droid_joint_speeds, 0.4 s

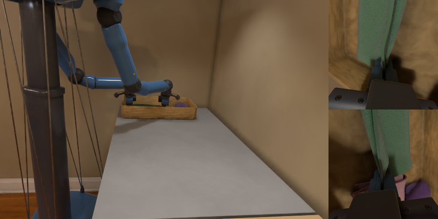R joints 18 19 71 22 -70 -139, 625 -312 843, 44 22 -87, 78 39 49, 10. L joints -47 22 66 -29 -80 -14, 516 -91 844, 45 22 -87, -78 -39 -50, 10. Torso joints 742. Base. Camera -873 -837 1306, 91 31 -28, 34 -94 6

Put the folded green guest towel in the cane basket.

[-0.01, -0.01, 0.01, 0.00, 0.01, 0.01, 0.67, 0.00, 0.01, -0.01, 0.00, 0.00, 0.00, 0.67, 0.000, 0.000, 0.000, 0.000]
